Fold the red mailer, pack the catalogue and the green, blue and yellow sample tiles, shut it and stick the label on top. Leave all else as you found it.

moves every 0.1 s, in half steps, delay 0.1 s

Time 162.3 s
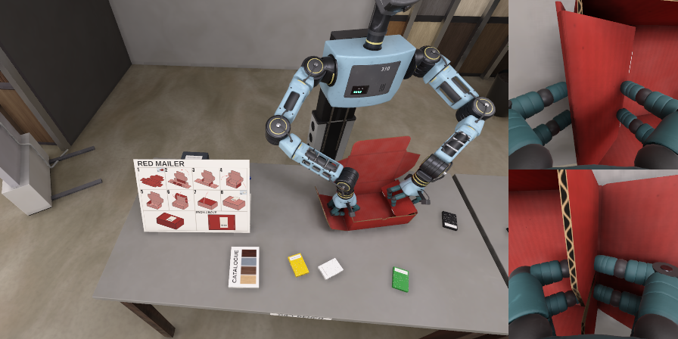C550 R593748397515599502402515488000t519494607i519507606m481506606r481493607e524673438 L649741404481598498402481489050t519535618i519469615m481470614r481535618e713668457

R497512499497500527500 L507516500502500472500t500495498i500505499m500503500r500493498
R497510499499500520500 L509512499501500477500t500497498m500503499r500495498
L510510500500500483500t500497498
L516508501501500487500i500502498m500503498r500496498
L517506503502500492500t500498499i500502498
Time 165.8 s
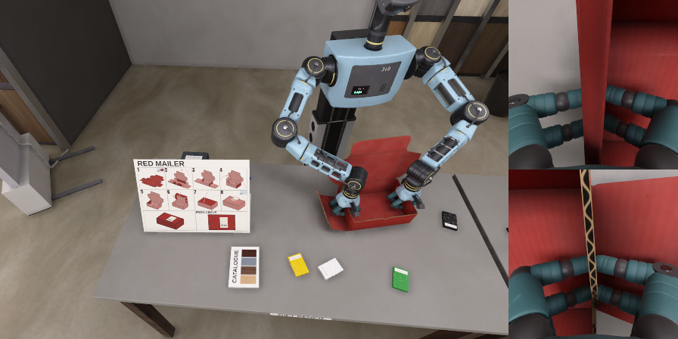C550 R592748397501600500401501489000t518494606i519507606m481506606r481494606e529673435 L654747404508600501401508489005t519514608i519492601m481492601r481513608e704669451

R498506501t500497500i500502500m500503500r500497500 L494506502499502496500i500509489m500509489r500488492
R498504501t500496500i500504500m500504500r500496500 L494506502i500510489m500510489
Rt500486501i500513501m500513501r500487501 L496506501499502496500i500510488
R499496503t500475508i500527509m500526508r500475509 L499506503
Rt500477511i500524511m500524511r500477511 L502506503501502494500m500509488
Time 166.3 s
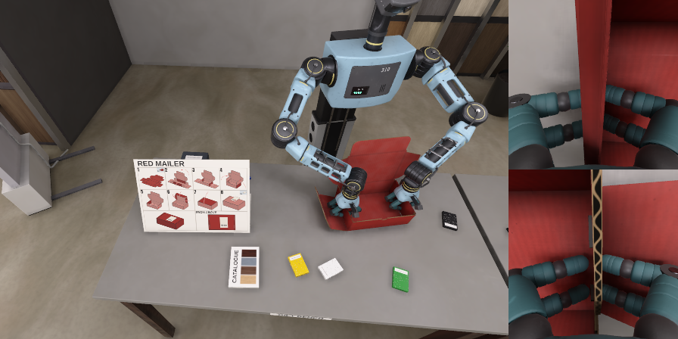C550 R592749396500600501401501489015t518484607i519515607m481515608r481485607e529673435 L653748403509600501401509489004t519514608i519493601m481493601r481513608e704669451

R501490504i500516508 L502506503r500488493
R499464503i500509505e495482493 L502506503
R498422501i500505503m500505502e486464490
R497384499499500496500i500502501m500502501 Li500510487e494496495
R493368500501500487500 Lm500509487
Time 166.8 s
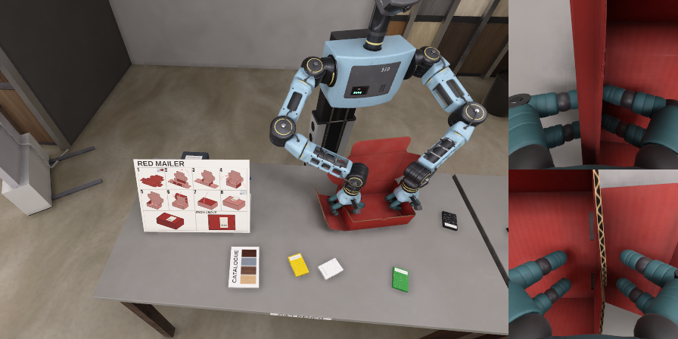C550 R592741397501600500401501489054t518465618i519536618m481535618r481466618e528670434 L653749403510599501401510490004t519514608i519493601m481494601r481513608e703669451

R477372499502502472500i500499499 Lt500496499
R458386495507502457500m500499499 Lr500488494
R428420494507502454500m500499500 Li500510486
R399458492506502462500 Lm500510486
R378488489502502472500
